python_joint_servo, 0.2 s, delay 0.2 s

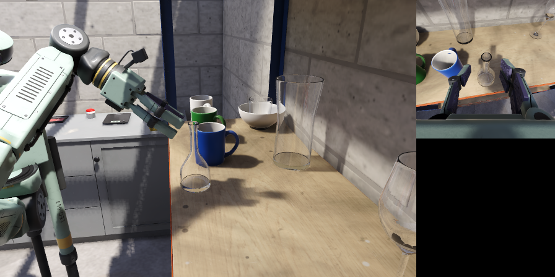R joints 33 114 -30 120 -86 100 61, 545 231 156, 65 47 -59, 59 -81 0, 60. Torso joints 606. Camera 969 -200 352, -57 74 -37, 79 61 -1
arm.servo_j([0.581, 1.981, -0.525, 2.087, -1.499, 1.752, 1.060])
arm.gripper.move(0.060)
torso.move(0.606)

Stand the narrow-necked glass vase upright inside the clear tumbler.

arm.servo_j([0.566, 1.929, -0.653, 2.131, -1.605, 1.662, 1.068])
arm.gripper.move(0.042)
